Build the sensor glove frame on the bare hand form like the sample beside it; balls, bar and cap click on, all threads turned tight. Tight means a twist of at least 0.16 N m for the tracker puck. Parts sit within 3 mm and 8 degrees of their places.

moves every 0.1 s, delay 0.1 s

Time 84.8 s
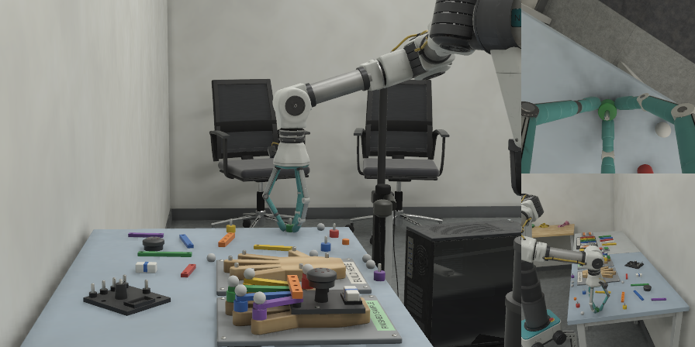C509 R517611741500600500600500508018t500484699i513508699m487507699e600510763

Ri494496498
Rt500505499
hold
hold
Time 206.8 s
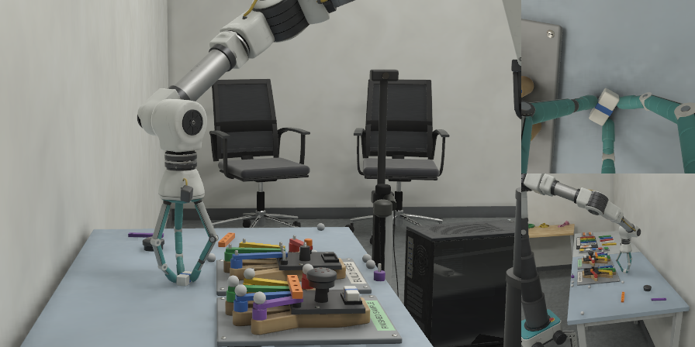C509 R463611634500600500404500530023t500480699i514509699m486509699e511487691

Rt500506498i498497499m502496499
Ri499496499
hold
hold
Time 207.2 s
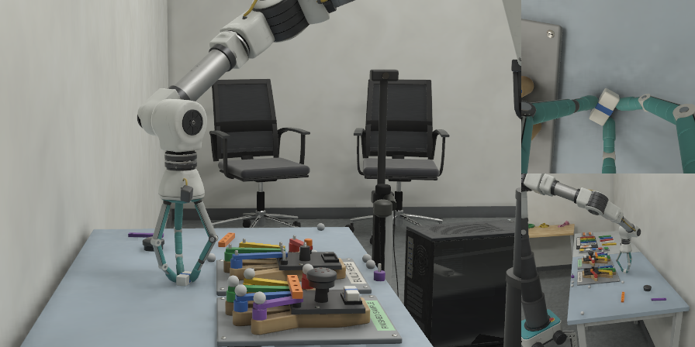C509 R463611634500600500404500530022t500480699i514509699m487509699e511487691

R502489500
R502479500
R501462500i499495499m501495499
R504451500
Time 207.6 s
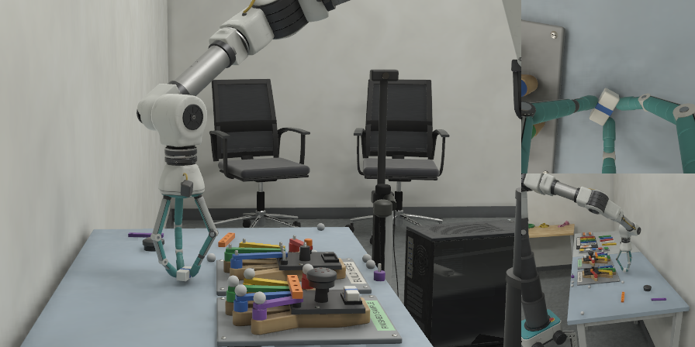C509 R463607634500600500404500530022t500480699i514509699m487509699e511485692

R515446500500498500500e499470524
R531450501500496500500
R549466503500492500500
R563482504500490499500
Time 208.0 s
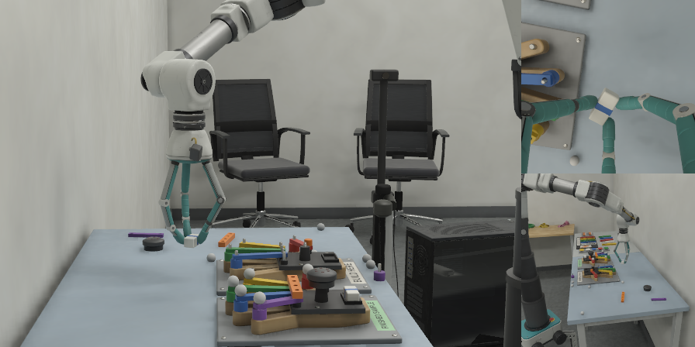C509 R471589634499600500403499526022t500480699i514509699m486509699e511474703

R571494505500489499500i500496499m500495499
R573497504500489499500
R574498504500489499500
R574499504501489499500
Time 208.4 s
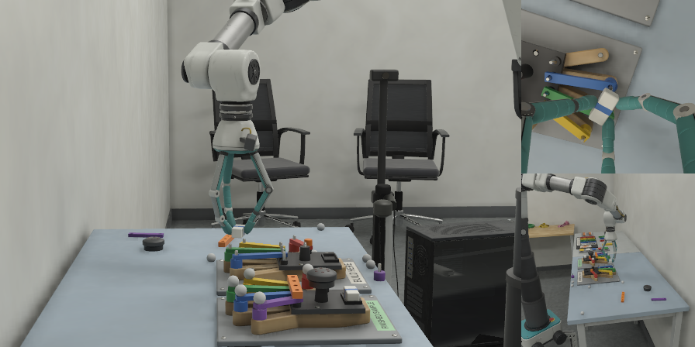C509 R491588636499600499401500515023t500480699i514509698m486508699e513472710

R574499504501489499500
R573499504500489500500
R569500504500489500500e504500507
R564502504500490499500e502502503
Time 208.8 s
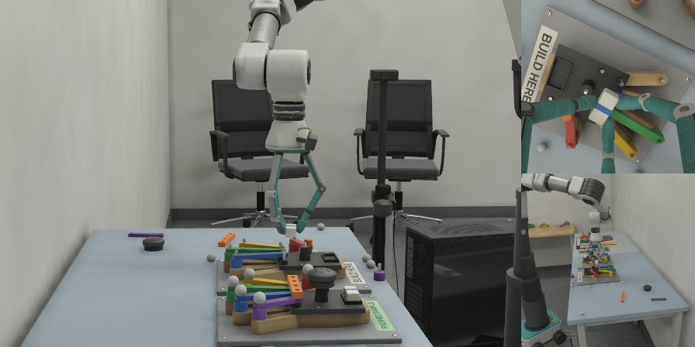C509 R518588638499600500400499500023t500479699i514509698m486508699e516472715

R548507503500492499500
R531512501
R516510501
hold
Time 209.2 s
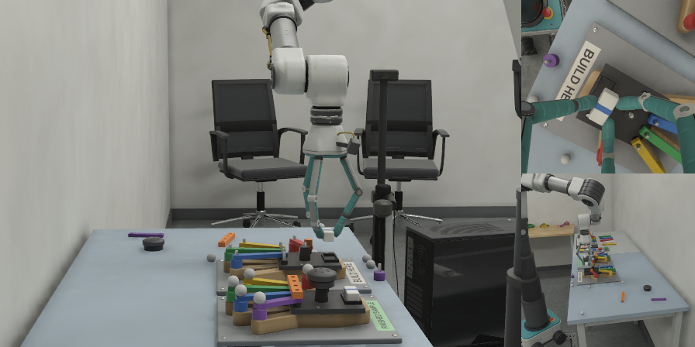C509 R531591639500600500400500493023t500479699i514509698m486508699e516474714

R503501500
hold
hold
hold
R501505500500499500500
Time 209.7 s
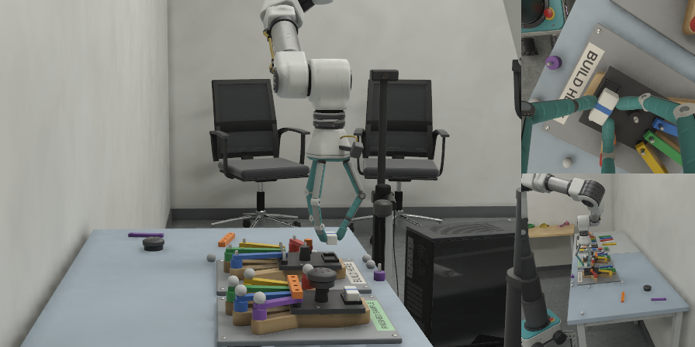C509 R531592639500600500400500493023t500479699i514509698m486508699e516474714

R501511500
R501517500
R501518499
R501515500
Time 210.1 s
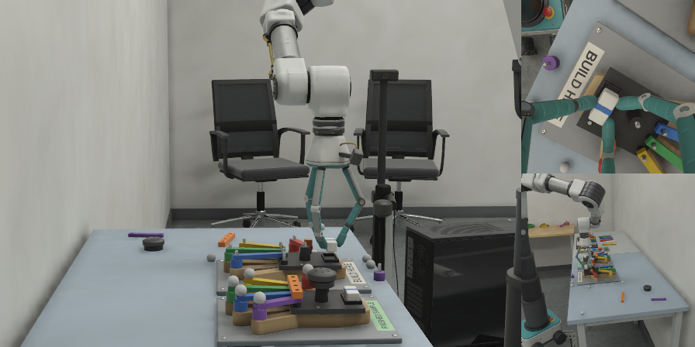C509 R531596639500600500400500492023t500479699i514509698m486508699e516475713

R501511500
R501506500
hold
hold
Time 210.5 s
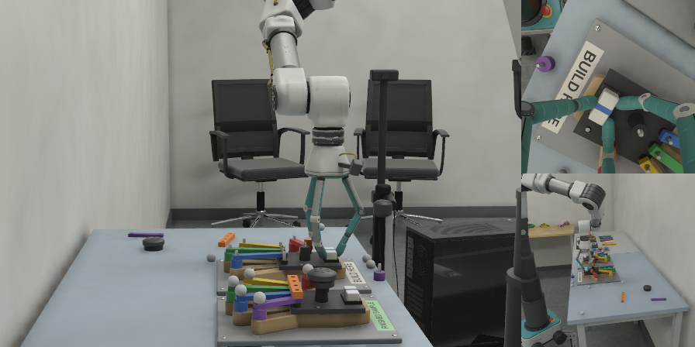C509 R531600639500600500400500492022t500479699i514509698m486508698e515478711

hold
R502500500t500505499i500497500m500497500
Rt500502500i500499500m500499500
Rt500499500i501500500m499500500
Rt500499500i501501500m499501500
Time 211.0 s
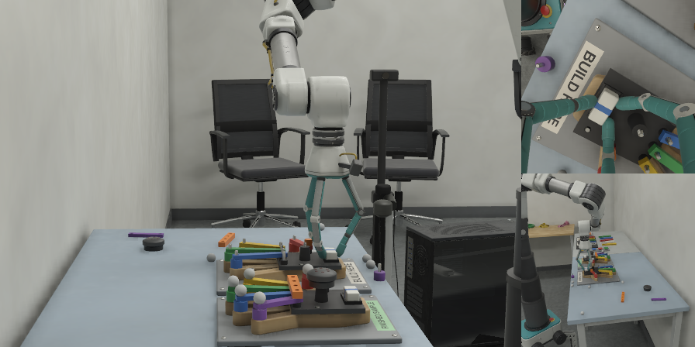C509 R531600639500600500400500492023t500478700i514509698m486508698e515478711

Rt500498499i502501500m498501500
R501500500i503502500m497502500
Rt500496500i507503501m493504501
Ri509504501m491505501
Rt500498501i510504502m490505502
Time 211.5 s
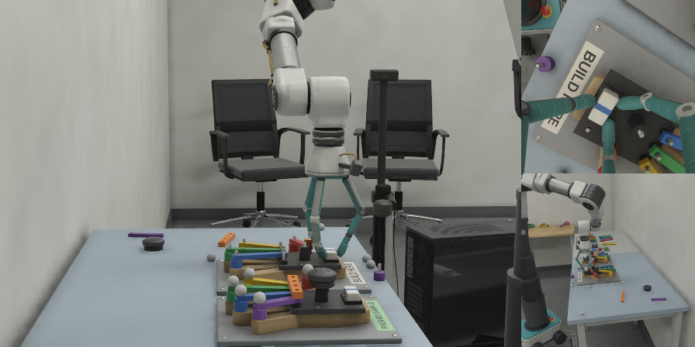C509 R531600639500600500400500492028t500476699i516510698m484510698e515478711

Ri509504502m491504502
R501498499i503502501m499500501
R501491501i498500500
R501484504500502500500t500504500i497499500m502499501
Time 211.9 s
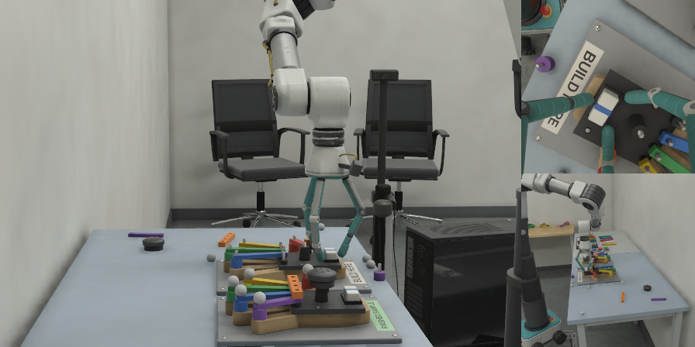C509 R531600639500600500400500492043t500473700i526515700m476514699e515478711

R500479516500508500500t500505500i495497500m505497500
R499480529500514500500i495497500
R498486542500520500500t500504499i495497499m506497498
R498491548500523500500t500500499i498499500m501500500
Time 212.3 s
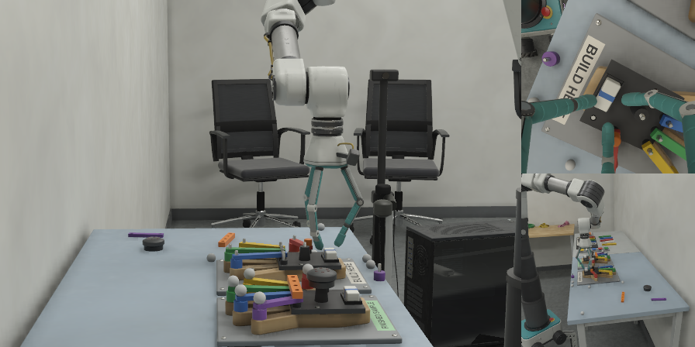C509 R530594645500600500400500502032t500478700i520512700m481511700e520472721

R498495550500524500500t500499500
R497498551501524500500
R497500551501524500500
R497503550500524500500
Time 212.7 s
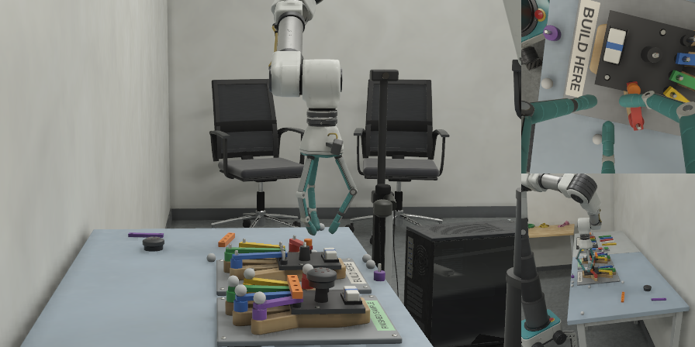C509 R529593662500600500404500529031t500478699i519511700m481511700e528466734

R497509548500523501500
R498515544500521501500
R498520532501516500500
R500521519
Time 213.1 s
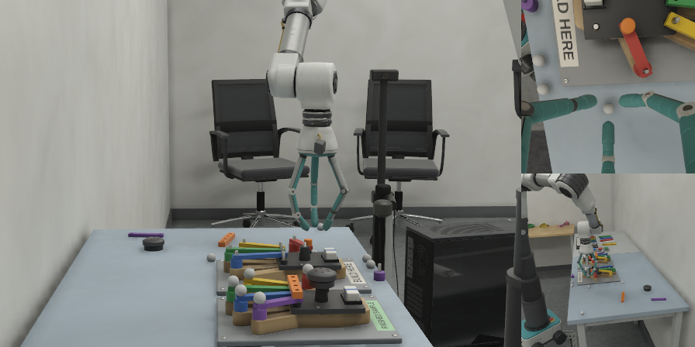C509 R528596676500600500414500551031t500478700i519511700m481511700e534461740

R501515508500504500500
R501508502
hold
hold
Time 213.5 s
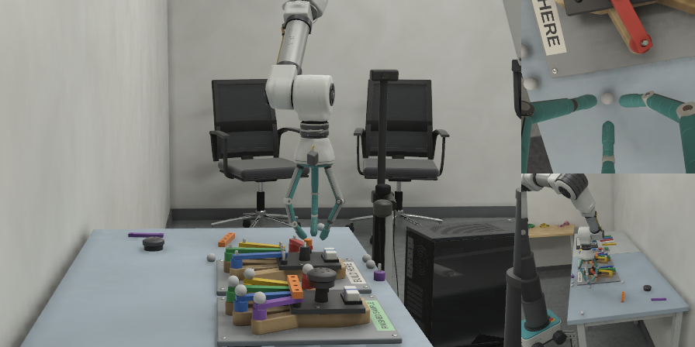C509 R527601681500600500419500558031t500478700i519511700m481511700e534462740

hold
R502500499500503500500
R502501499500506500500
R502504500500510500500
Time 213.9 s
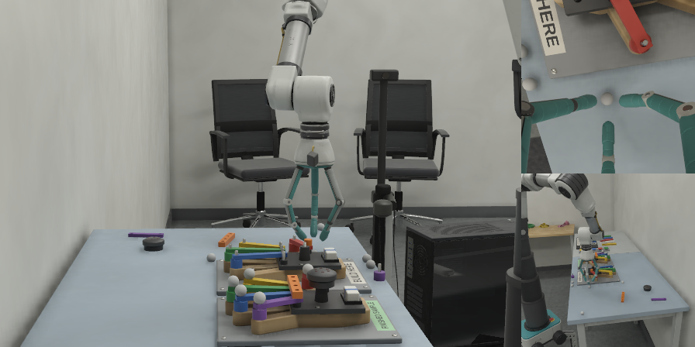C509 R527602681500600500419500559031t500478700i519511700m481511700e534462740

R502506500500514500500
R502507500500516500500
R502508499500517500500
R502511499500513500500
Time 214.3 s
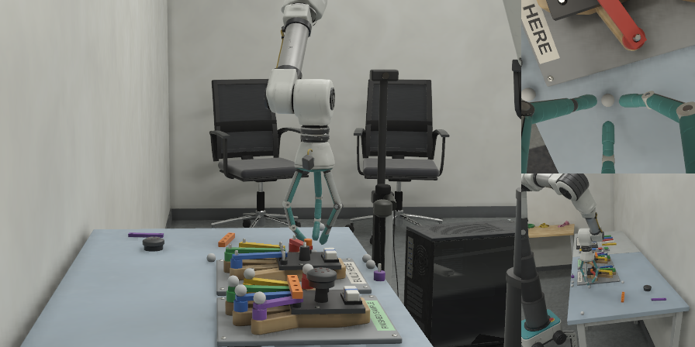C509 R527604681500600500428500569031t500478700i519511700m481511700e533463739

R502514500501509500500
R502517500
R502516500500502501500
R502511499
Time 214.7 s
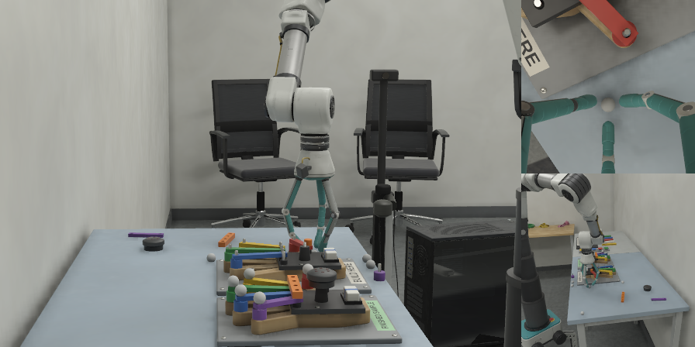C509 R527608681501600500437500578031t500478700i519511700m481511700e531466737

R502505500
R502501500
Rt500503500i497498500m503498500
Rt500505500i495497500m505497500
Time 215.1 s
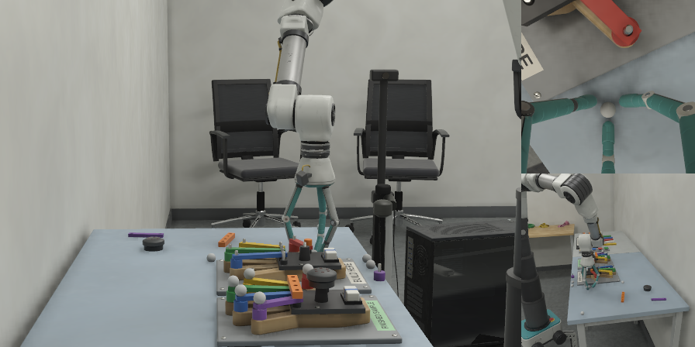C509 R527612681500600500438500578031t500478700i519511700m481511700e530468736

Rt500505500i495497500
Rt500505500i496497500m504497500
Rt500504499i495497498m505497498
Rt500504499i494497498m506496498
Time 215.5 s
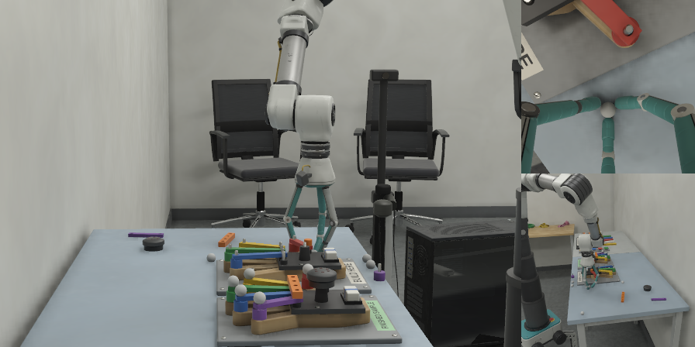C509 R527612681500600500438500578019t500484700i513508700m486508700e530468736

Rt500504499i494497498m506497498
Ri495497499
hold
hold
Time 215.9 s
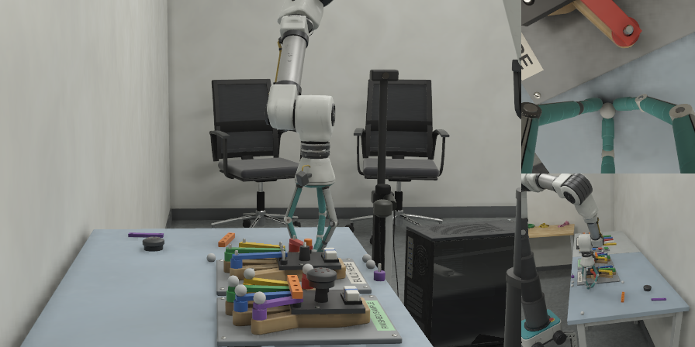C509 R527612681500600500438500578015t500486699i512507699m488507699e530468735

R501490500
R501480500
R500464498
R499451494
